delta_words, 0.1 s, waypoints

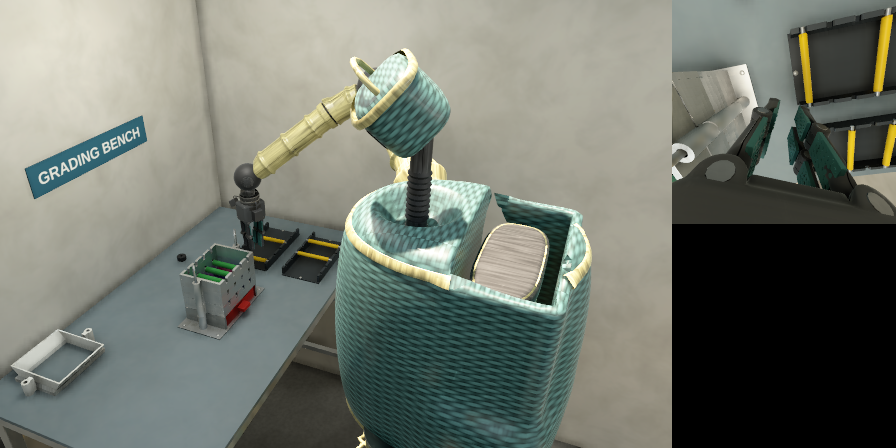R -283 951 1555, 0 100 -1, 76 1 65, 23. Base. Camera 1084, 0 50 87, 100 1 0

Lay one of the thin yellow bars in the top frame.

R left 23 down 66 away 63 tipaway 1 ccw 25 B500500500
